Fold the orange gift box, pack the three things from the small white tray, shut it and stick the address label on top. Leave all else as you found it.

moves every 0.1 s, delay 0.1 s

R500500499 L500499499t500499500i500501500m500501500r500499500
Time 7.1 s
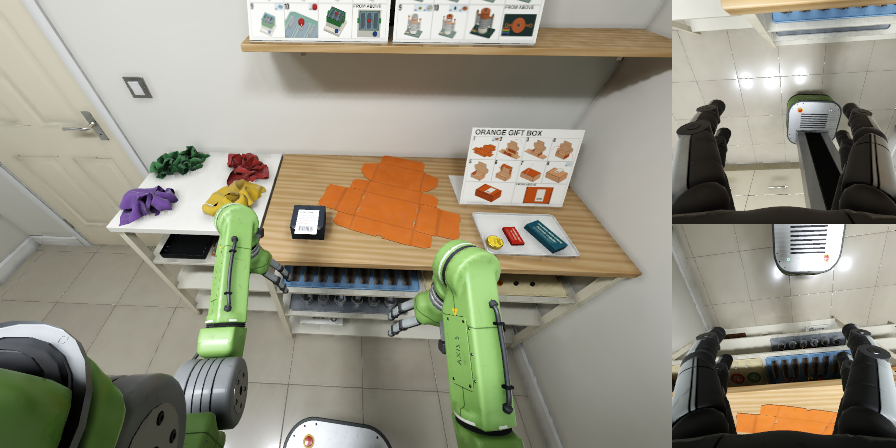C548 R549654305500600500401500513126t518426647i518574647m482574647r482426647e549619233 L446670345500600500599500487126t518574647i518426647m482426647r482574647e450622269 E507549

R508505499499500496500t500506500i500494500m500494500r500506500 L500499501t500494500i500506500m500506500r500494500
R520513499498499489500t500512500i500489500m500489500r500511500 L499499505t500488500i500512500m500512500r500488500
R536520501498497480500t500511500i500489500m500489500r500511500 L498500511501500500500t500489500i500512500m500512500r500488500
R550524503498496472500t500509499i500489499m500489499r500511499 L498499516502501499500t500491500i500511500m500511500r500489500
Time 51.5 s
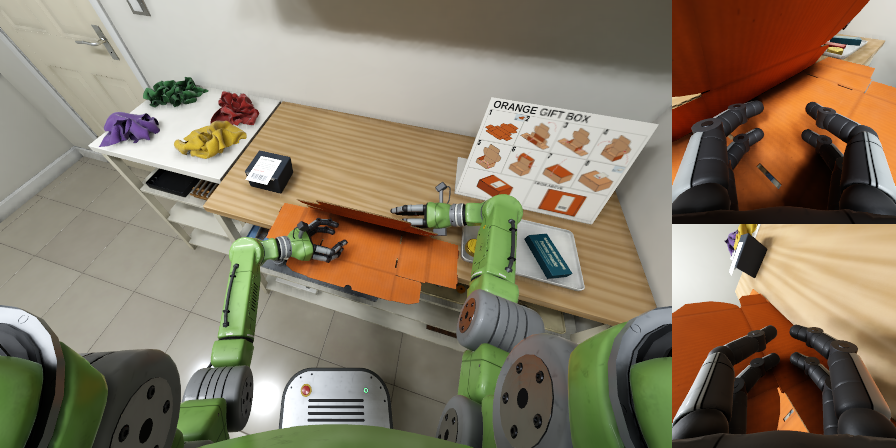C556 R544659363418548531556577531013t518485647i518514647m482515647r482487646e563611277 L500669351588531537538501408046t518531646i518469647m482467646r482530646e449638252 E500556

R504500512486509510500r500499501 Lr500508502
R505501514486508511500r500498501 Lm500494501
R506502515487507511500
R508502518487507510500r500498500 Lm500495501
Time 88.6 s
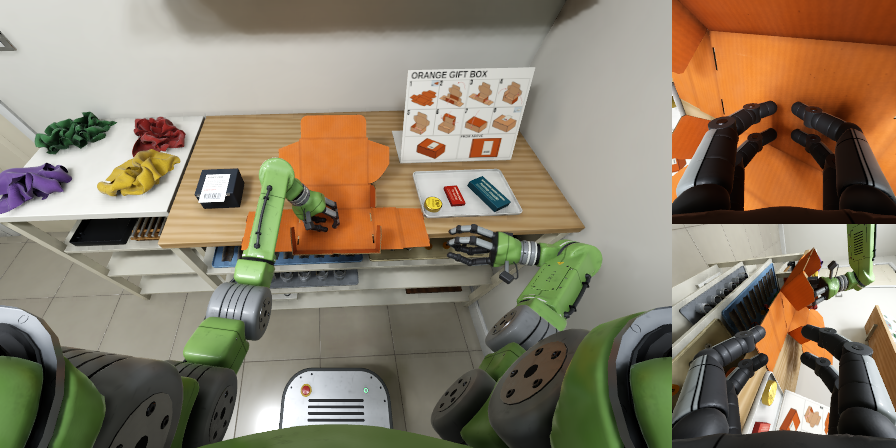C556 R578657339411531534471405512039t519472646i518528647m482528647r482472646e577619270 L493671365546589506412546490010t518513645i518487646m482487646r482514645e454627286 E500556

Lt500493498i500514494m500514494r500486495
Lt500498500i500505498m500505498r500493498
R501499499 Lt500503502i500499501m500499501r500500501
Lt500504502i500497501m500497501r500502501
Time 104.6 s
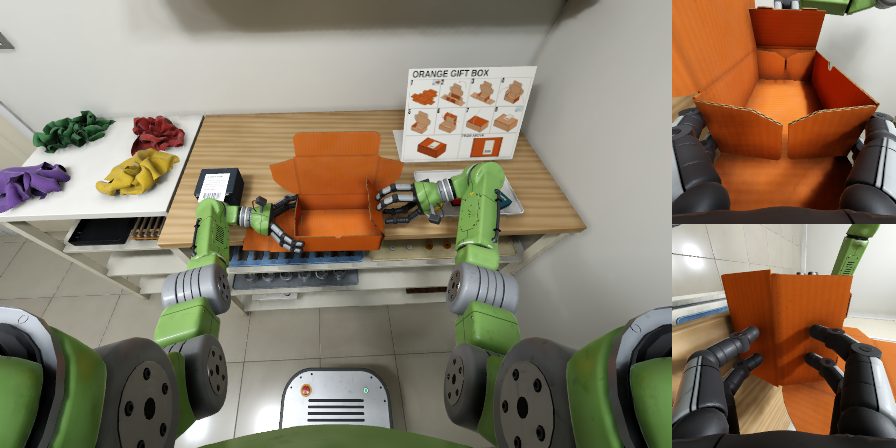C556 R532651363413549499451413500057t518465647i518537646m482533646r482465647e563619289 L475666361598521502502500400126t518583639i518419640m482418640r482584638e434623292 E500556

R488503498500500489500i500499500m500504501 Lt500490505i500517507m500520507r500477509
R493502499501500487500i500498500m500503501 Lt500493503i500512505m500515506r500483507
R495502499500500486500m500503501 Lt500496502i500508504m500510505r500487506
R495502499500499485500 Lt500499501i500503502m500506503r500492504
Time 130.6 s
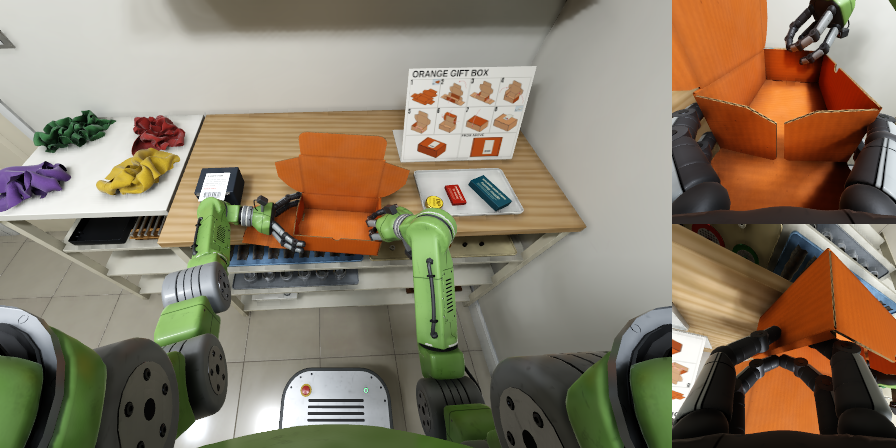C556 R528655356475574562414513450008t519491643i518515645m482500642r482488642e548641248 L476665362598521502502501400126t518585638i518412637m482414638r482586638e435622294 E500556

Lm500504502
Lt501498502
Rt499503500i500493497m500496498r500503501 Lm500505503
R500511500i500494498m500497499r500502501
R500512500t500502500i500496499m500498499r500501501
R500510500498502501500t500501500i500499500m500499500r500501500 Lm500506503
R501509500498504502500t500499500i500501500m500500499r500499500 Lt500497502
R501507500498505503500t500498499m500501499r500498500 Lt500496502
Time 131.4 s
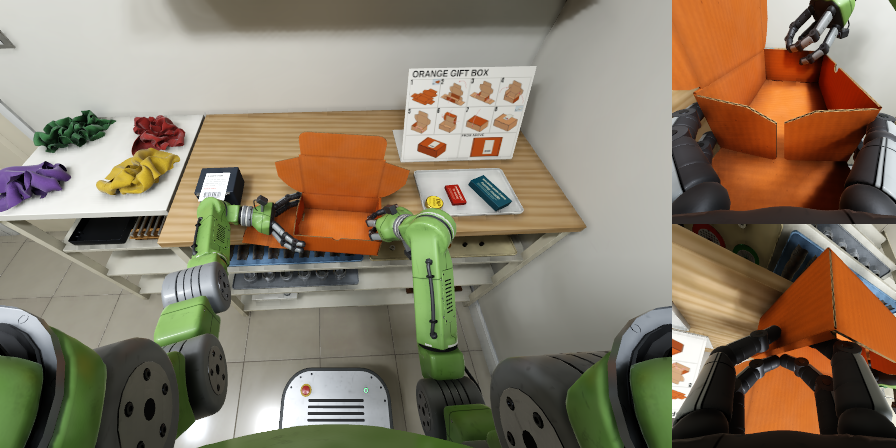C556 R529655357476574563413512453010t519490644i518516645m482501643r482488641e548642247 L476665362598521502502501400126t518586638i518412637m482414638r482586638e435622294 E500556

R501505499498506503500i500502500m500501500r500497501
R501503499499506503500t500498500i500502500m500502500r500496502 Lm500506503
R502501499499506503500t499492501i500507500m500510501r500488503 Lt500496502
R502500499500505503500t499486502i500511500m500520502r500480505
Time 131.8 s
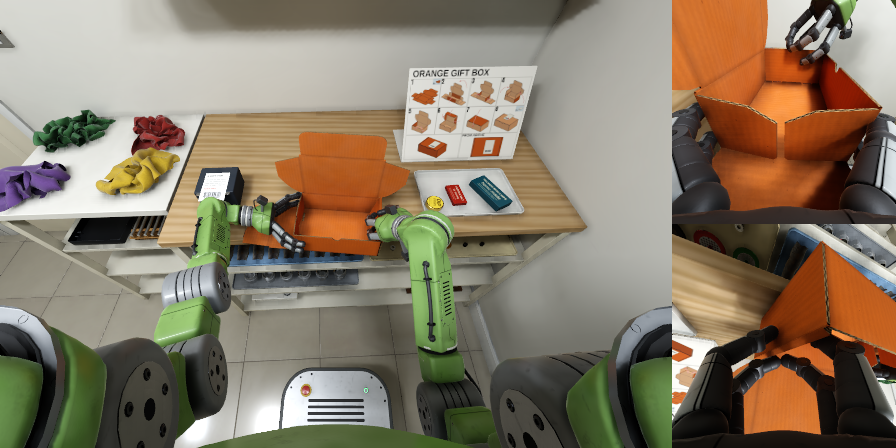C556 R529655356478573565409508460019t519485644i518520646m482504643r482487641e548641246 L476665362598521502501501400126t518586638i518412637m482414638r482586638e435622293 E500556

R502499499500505503500t499485502i500512500m500520503r500475506 Lm500507503
R502498499500506503500t499488502i500510500m500515502r500475505
R502498499500505502500t499493502i500507501m500508502r500477504 Lr500499501
R502499499500503501500t500496501m500504501r500495503 Lm500504501
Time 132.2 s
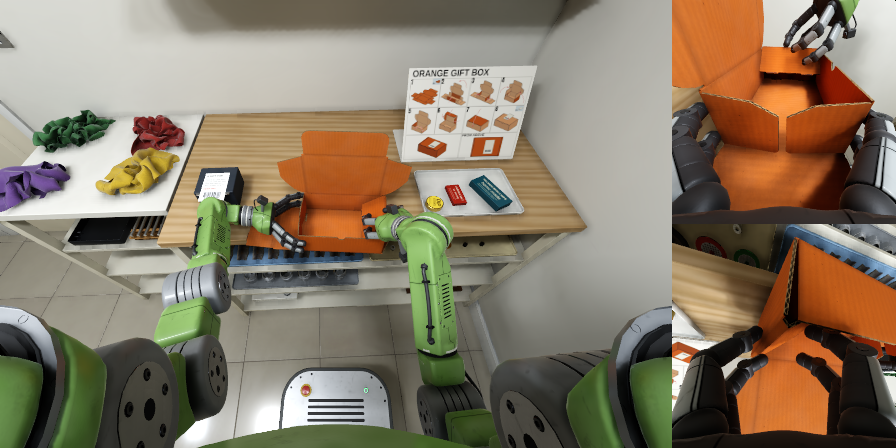C556 R529654356480572567406505466051t518465647i518533646m482524646r482468646e548641245 L476665362598521502502500400126t518583639i518413637m482418640r482586638e435622293 E500556

Rt500506499i500495500m500495499r500505500 Lt500499500m500502500
Rt500512497i500488498m500489497r500513498 Lm500500499
Ri500487498m500489497r500513497 Lt500500499m500499500
Rt500509498m500492498 Lm500498500
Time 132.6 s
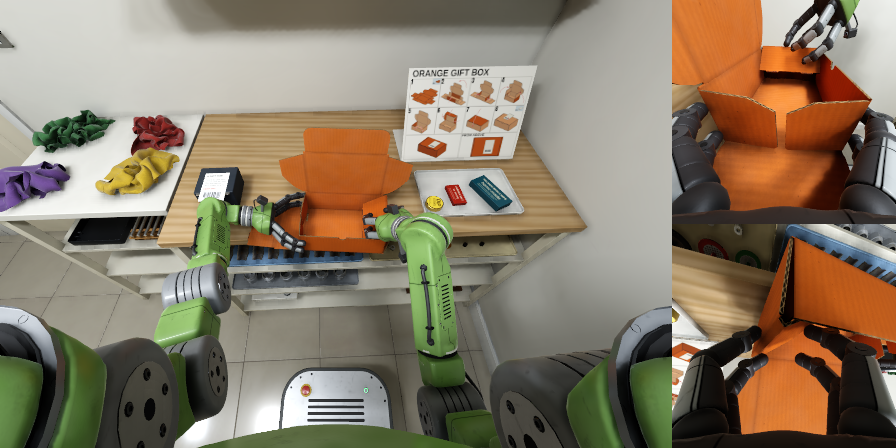C556 R529654356481572567406505467038t518472646i518526645m482517644r482477645e548641244 L476665362598521502502500400126t518584639i518412637m482419640r482586638e435622292 E500556

Rt500506499 Li500501501m500497499
Ri500498500m500499501r500501501 Lt500500501m500497499
Rt500503500i500500501m500501501r500499501
Ri500499500 Li500503502
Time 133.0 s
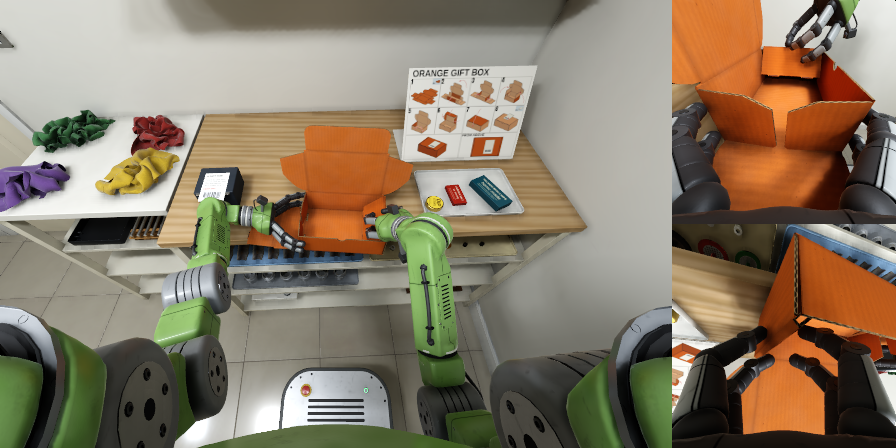C556 R529654356481572567406505467032t519475646i518524645m482514644r482480645e548641244 L476665362598521502502500400126t518586638i518411637m482416639r482585638e435622292 E500556

hold
Ri500497500m500499501r500501500
R501500499501500501500t500508499i500490498m500492498r500508498
R502500499503501502500t500514496i500482494m500484494r500516494 Li500504502
R503500499504501502500t500516494i500479492m500482491r500519492
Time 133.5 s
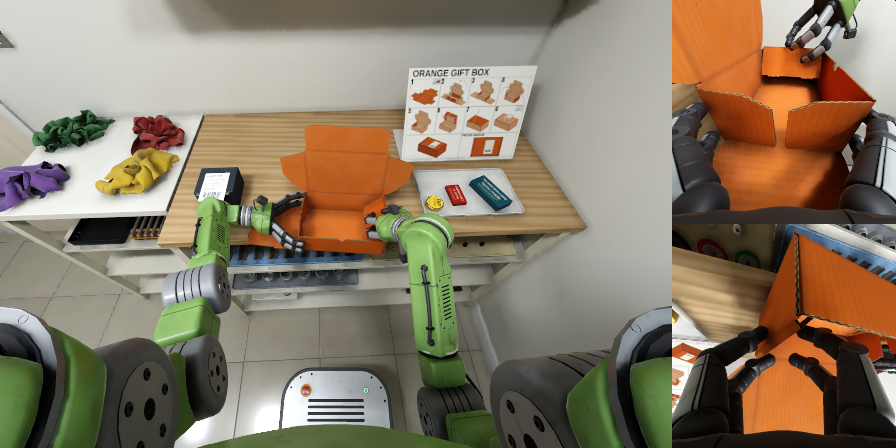C556 R530654356480571568405504468023t519478646i518518645m482508643r482486643e548642243 L476665362598521502502500400126t518586638i518412637m482415639r482585638e435622292 E500556

R503500499504501502500t500518493i500479491m500482491r500518492
R502499500503501502500t500518492i500481491m500483490r500517491
R502499500503501502500t500519491i500480489m500480487r500521488 Lt499498501
R503499500504501502500t500520490i500478487m500476484r500525485 Lt499498500i500505502
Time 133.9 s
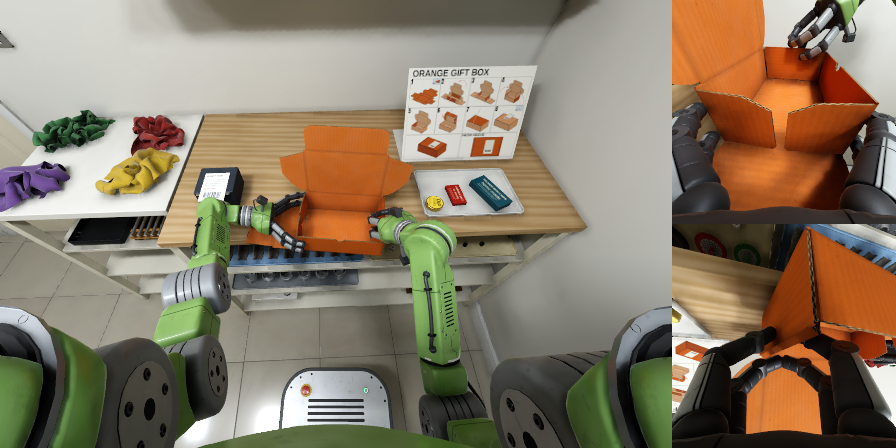C556 R531654356479567571405503470006t519486643i518509641m482502640r482492641e548642241 L476665362598521502502500400126t518586638i518412637m482415639r482585638e435622292 E500556

R503499499504501502500t500518490m500477484
R503499499504501502500t500517493i500480491m500479489r500521490
R503500499504501502500t500510497i500488496m500487495r500513495 Lt500498501i500505503
R503500499503501502500t500509498i500490497m500488496r500512496
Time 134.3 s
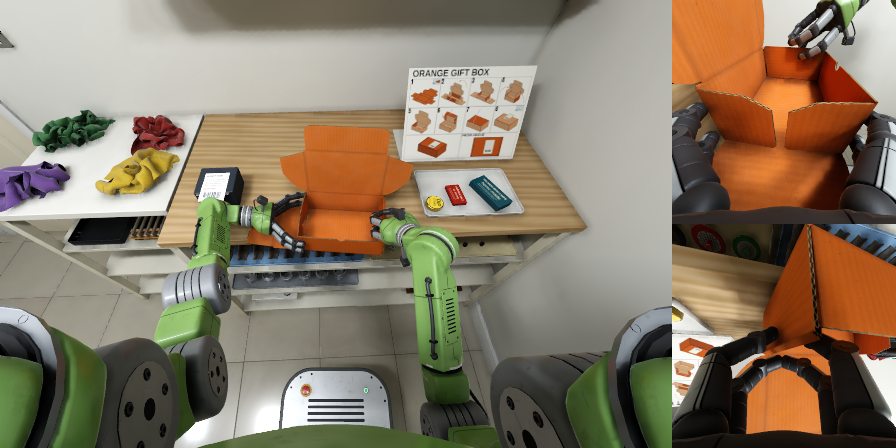C556 R532654356479562575404502471006t519488643i518510642m482502641r482492642e548642237 L476665362598521502502500400126t517585638i518412637m482415639r482585638e435623292 E500556

R503500500503501503500t500510497i500487496m500487494r500514495 Li500505503
R503500500504501503500t500511496i500486495m500486493r500515494 Lt501498501
R503500499504501502500t500512496i500484494m500485493r500516493
R502500499t500515493i500479490m500480489r500521489
